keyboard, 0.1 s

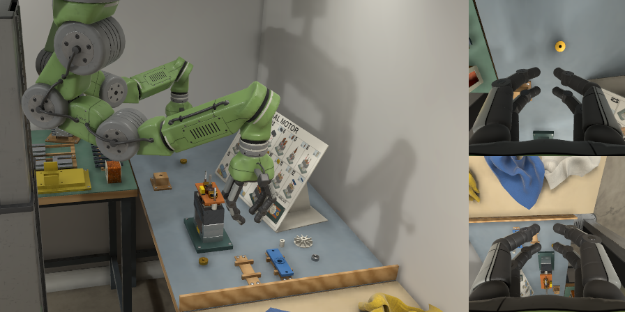R 70 628 1076, 0 100 0, -96 0 -29, 20, tips 18 -18 147, 18 18 146, -18 18 147, -18 -18 147. L -144 790 1828, 0 100 -1, 95 0 30, 20, tips 18 18 147, 18 -18 146, -18 -18 147, -18 18 146. Base. Camera 1703, 3 42 91, 100 -7 0

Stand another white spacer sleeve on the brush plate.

L> a14 f10 w16 x1
